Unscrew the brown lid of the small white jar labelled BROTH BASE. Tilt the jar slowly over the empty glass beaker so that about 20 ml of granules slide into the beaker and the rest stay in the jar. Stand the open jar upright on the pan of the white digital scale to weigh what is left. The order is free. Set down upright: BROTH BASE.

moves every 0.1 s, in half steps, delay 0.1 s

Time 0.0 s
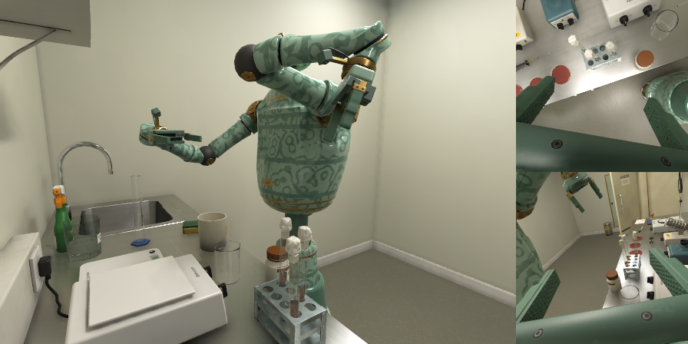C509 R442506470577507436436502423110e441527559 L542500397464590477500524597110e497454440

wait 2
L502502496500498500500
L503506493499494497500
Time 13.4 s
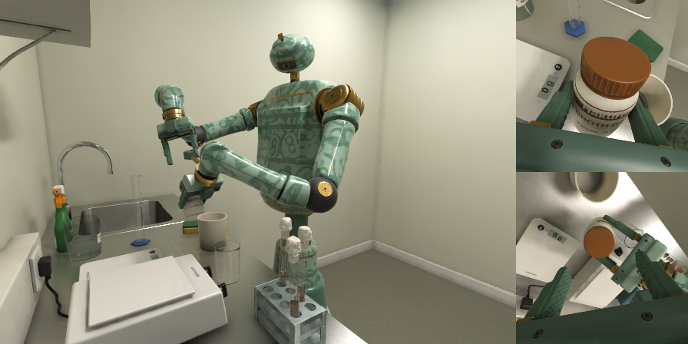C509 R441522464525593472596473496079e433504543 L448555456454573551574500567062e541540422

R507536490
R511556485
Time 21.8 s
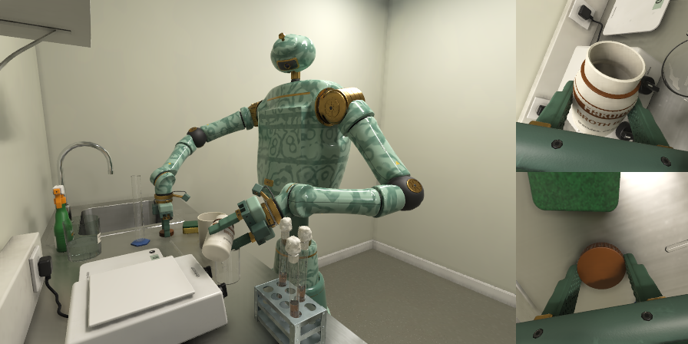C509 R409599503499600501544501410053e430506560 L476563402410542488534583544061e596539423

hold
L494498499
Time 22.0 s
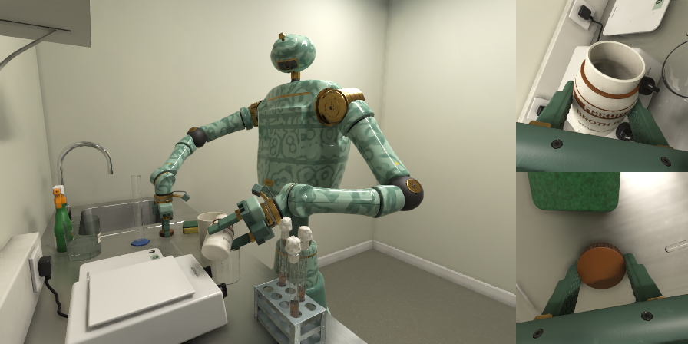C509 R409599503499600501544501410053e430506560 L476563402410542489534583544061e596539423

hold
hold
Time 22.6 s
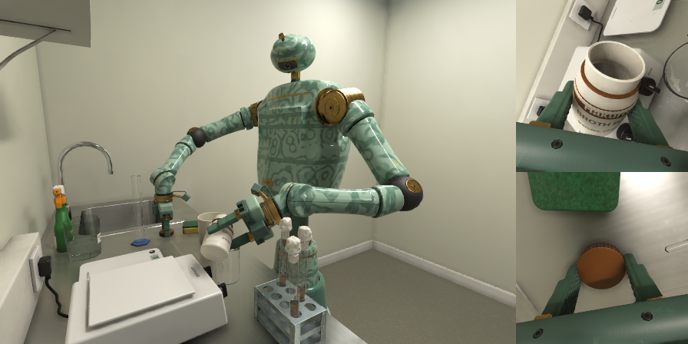C509 R409599503499600501544501410053e429506560 L476563402410542489534583544061e595539423

hold
hold
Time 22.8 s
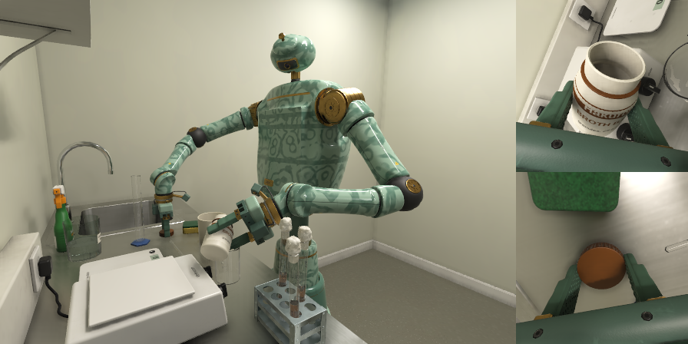C509 R409599503499600501544501410053e429506560 L476563402410542489534583544061e595539423

R502508501496500498515 L497500501498500499500
R502500501 L497500501496500500500
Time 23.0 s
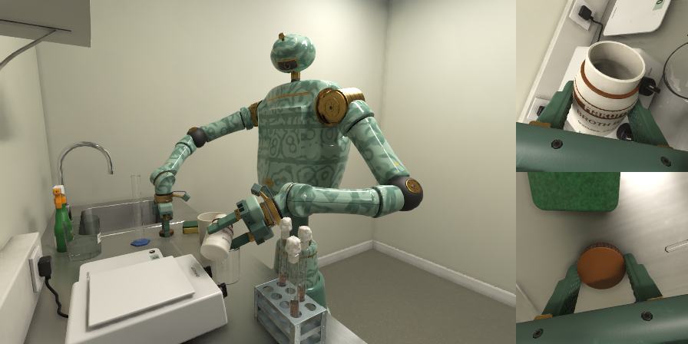C509 R409599503499600501544501410053e430506560 L476563402410542488534583544061e595539423

R502498501 L496500503493500501500
R500488500 L499498502492500503500
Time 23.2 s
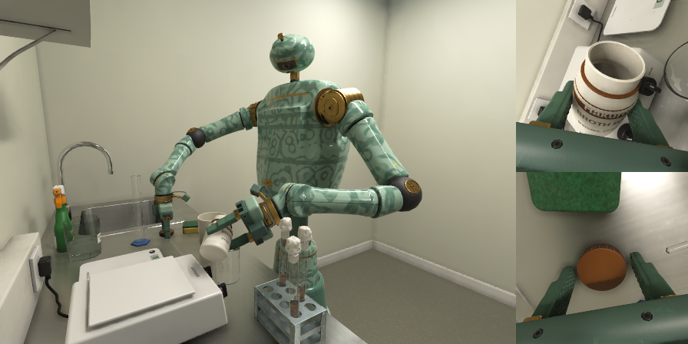C509 R409599503500600500544500410068e429506561 L475563402410542488534584542061e596539424

R503468499 L501498503490500502500
R501442498 L499500502488500501500
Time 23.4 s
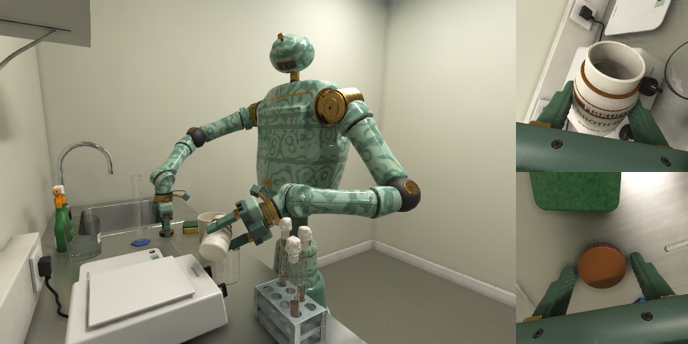C509 R409598503500600500544500410068e429506562 L475563402410541486533586540061e595540424

R500416500 L496500503488500501500
R500398500499500497503 L496500503488500501500e496516522
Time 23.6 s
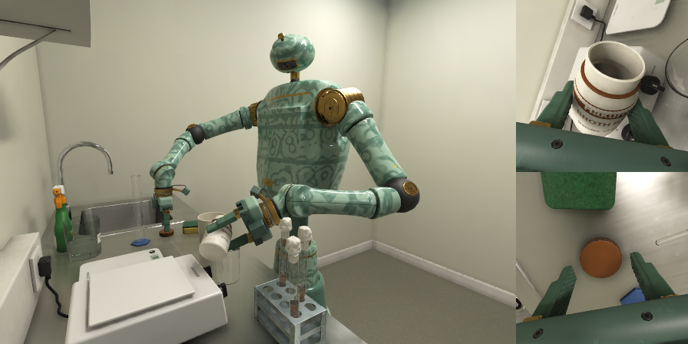C509 R409591503500600499544499410068e428502563 L475563403410540485533587536061e595541426

R511392492500506491500 L498498504488500503500
R525398481499512484504 L500500504486500502500
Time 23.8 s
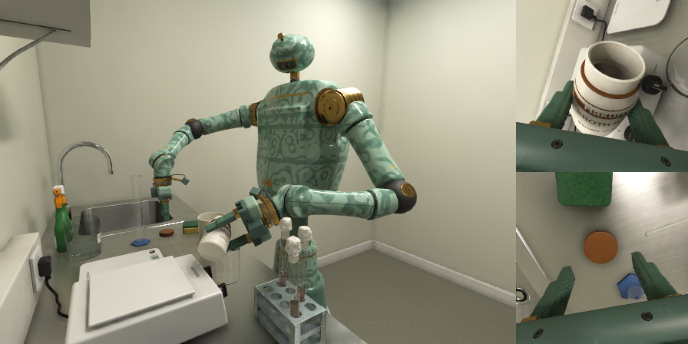C509 R409580503501600499543498410071e426496566 L474563403410539483532589532061e595542427

R537422469498518477500 L498500504486500502500e496516527
R543450461496522471503 L496500503488500503500
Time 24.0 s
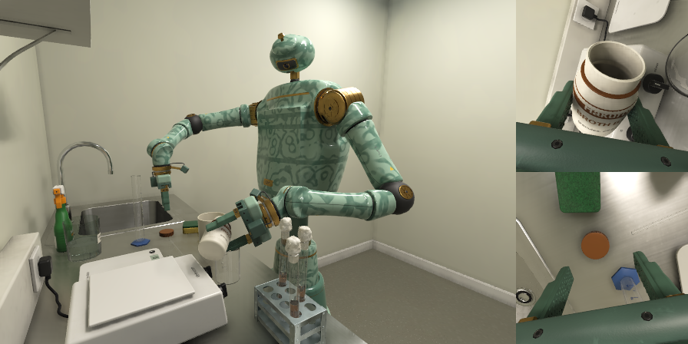C509 R413570500507600498538495408075e425491567 L474563403409537481532591527061e595543430

R545472457494524471500 L497498501488498503500e493516528
R545484457494524471503 L499498502488500501500e496516527
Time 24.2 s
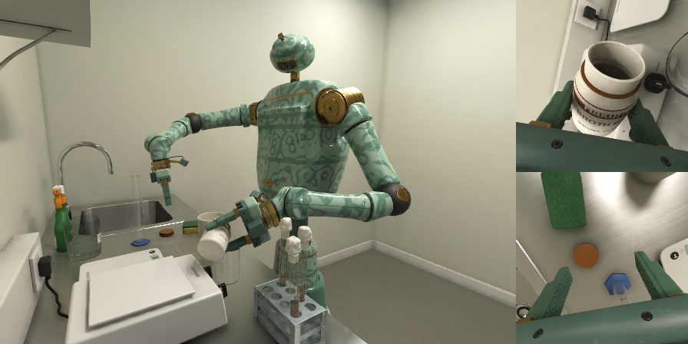C509 R417565496517598495530490405078e425489566 L474563403409536479531592523061e594545433

R545492457494524471500 L500498504487500500500
R547496458495526469503 L498500504486500502500
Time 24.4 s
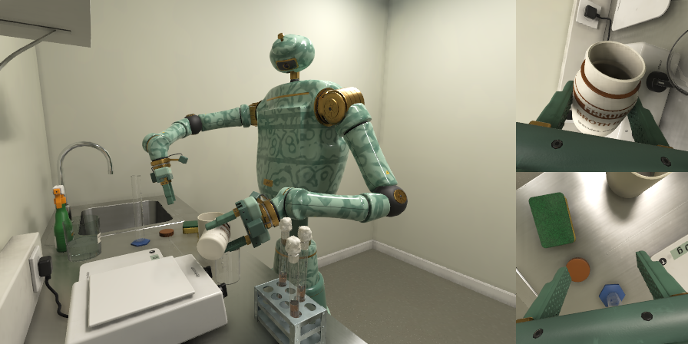C509 R422564492527596491520485403081e425491564 L473563404409535478531593519061e593547435

R545498457495526469500 L499500502488500503500e497508521
R545500457494524471504 L499500502488500503500
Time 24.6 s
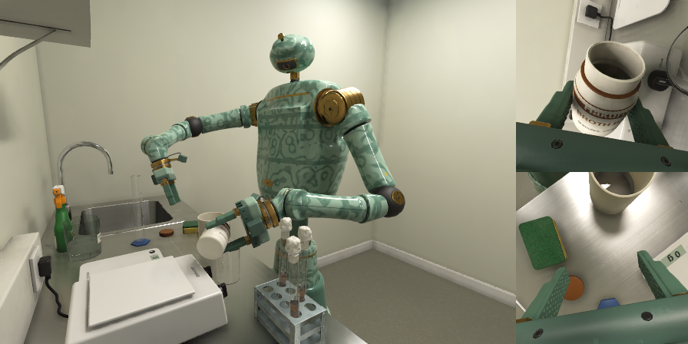C509 R427564487537592487509482402084e426494562 L473563404409533476530594514061e593548437

R543500456496524471500 L501498503486500502500
R542498458496524471503 L501498503486500502500e495510524
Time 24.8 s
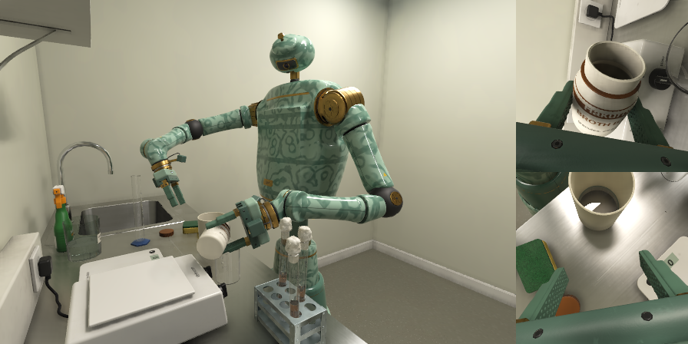C509 R431564482545588481498480402088e427497560 L473563404408531474529595509061e593549440

R543496456494524471500 L501498503488500503500
R542498458494524471504 L499500502488500503500e495510524
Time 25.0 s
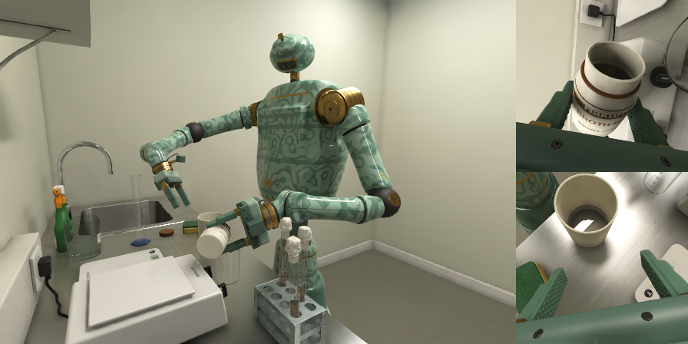C509 R436564478552582476487480403091e428500558 L473563404408529473529596505061e592550442

R543498456494524471500 L500500504488500503500
R541496455493524472503 L501498503486500502500
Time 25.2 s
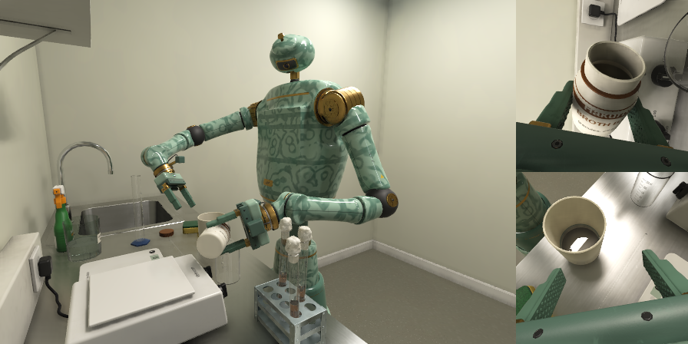C509 R440564473558576470477480405095e429504557 L473563404408527471528596500061e592551444

R541496455493524472500 L501498503487500500500
R540496457494526471504 L501498503488500501500
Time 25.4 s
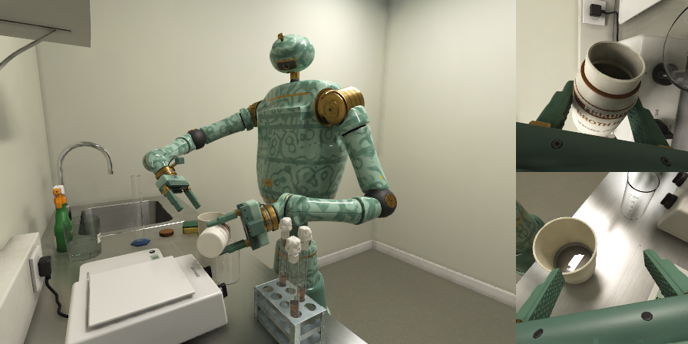C509 R444563468562569463466481408098e431508556 L473563405408525470527596495061e592551446

R540496457494526471500 L501500503488500503500
R539496456494524471503 L501500503488500503500
